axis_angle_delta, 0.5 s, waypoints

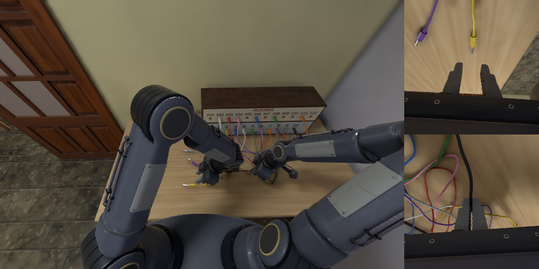R 355 -224 112, 13 23 -96, -88 47 0, 3. L 331 14 111, 3 51 -86, -100 6 0, 28. Base. Head 0 52. Camera 48 -2 773, 61 0 -79, 0 -100 0

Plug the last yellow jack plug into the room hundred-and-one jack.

right position: 0.0 0.0 0.0; gripper: 0.0
left position: 0.1 2.6 -8.2; rotation: -0.12 0.19 0.97 1.6
